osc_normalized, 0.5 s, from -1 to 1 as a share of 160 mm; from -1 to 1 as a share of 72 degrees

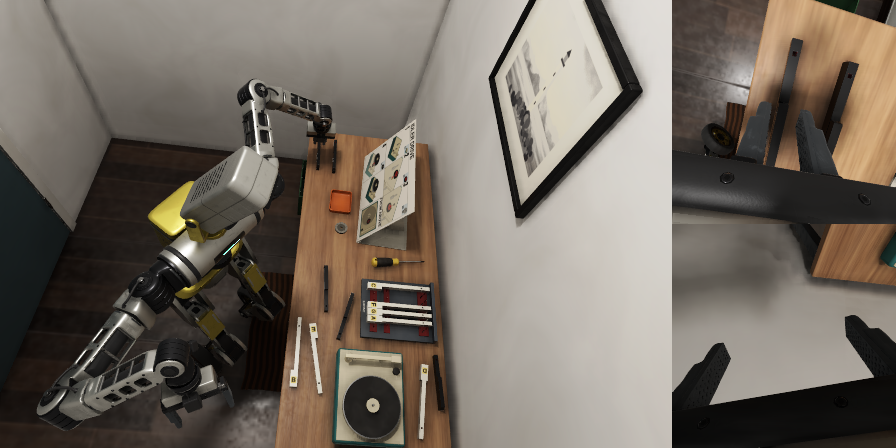R 357 -343 315, 40 -15 -91, 53 85 9, 110. L -56 660 78, -15 21 -97, 81 58 0, 25. Base. Camera 581 -343 1404, -23 47 -85, 80 59 11

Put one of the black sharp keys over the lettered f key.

[0.000, 0.000, 0.000, 0.000, 0.000, 0.000, -1.00, 0.016, -0.002, -0.175, 0.000, 0.000, 0.000, 0.54, 0.000, 0.000, 0.000]
